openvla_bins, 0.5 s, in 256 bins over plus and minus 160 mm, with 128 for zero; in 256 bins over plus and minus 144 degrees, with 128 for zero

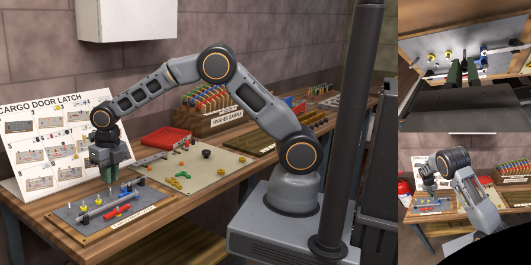R -263 129 1068, -3 94 33, 65 -23 73, 15. Base. Camera 562, 3 -94 -33

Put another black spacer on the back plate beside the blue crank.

128 133 130 128 128 128 0 128 128 128
